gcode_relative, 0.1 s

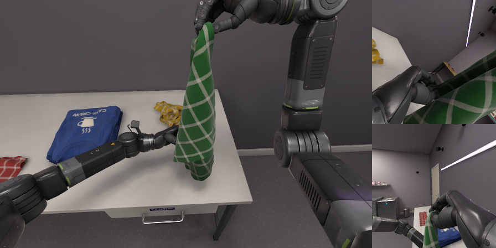R 424 -57 1385, -37 76 -53, 52 64 56, 0, tips 14 44 122, 21 55 125, 4 55 124, -13 51 122, -28 53 109. L 458 -46 1009, -47 -88 -9, -88 47 0, 0, tips 14 -45 121, 21 -56 124, 4 -56 124, -12 -53 122, -27 -56 110. Base. Head -3 45. Camera 75 -4 1484, 71 -4 -71, -5 -100 0

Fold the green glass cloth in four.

T1 G91 G1 X2.3 Y0.0 Z-0.7
T2 G91 G1 X1.7 Y0.0 Z-0.8
M100 (base) -5.5 0.0 0.0
